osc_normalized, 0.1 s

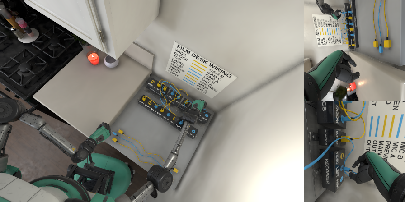R 689 -584 112, 19 -72 -67, 97 26 0, 7, tips 15 31 124, 15 63 125, 6 44 74, -10 40 66, -21 39 59. L 397 -33 135, 61 43 -67, -58 82 0, 10, tips 15 -29 124, 15 -64 126, 6 -44 74, -10 -40 66, -21 -39 59. Base. Camera 285 -280 1028, 36 2 -93, 27 -96 8

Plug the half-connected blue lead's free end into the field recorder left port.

[-0.004, -0.005, -0.007, 0.000, 0.000, 0.000, 0.87, 0.000, 0.006, 0.000, 0.004, -0.011, 0.001, 0.000, 0.000, 0.000, 0.000, 0.000, 0.000, 0.000, 0.000, 0.000, 0.000, 0.000, 0.000, 0.000, 0.000, 0.000, 0.80, 0.000, 0.000, 0.000, 0.000, 0.000, 0.000, 0.000, 0.000, 0.000, 0.000, 0.000, 0.000, 0.000, 0.000, 0.000, 0.000, 0.000, 0.000]
